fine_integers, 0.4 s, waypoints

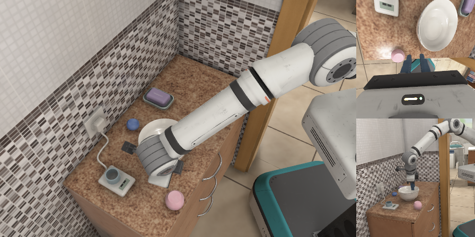R 68 655 141, 32 -16 -93, 79 -49 36, 22. Camera -324 724 902, 58 -14 -80, -24 -97 0
6763,65470,14128,24582,13822,2963,2161

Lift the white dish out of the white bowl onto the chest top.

11666,67385,10686,22504,15917,3552,2161
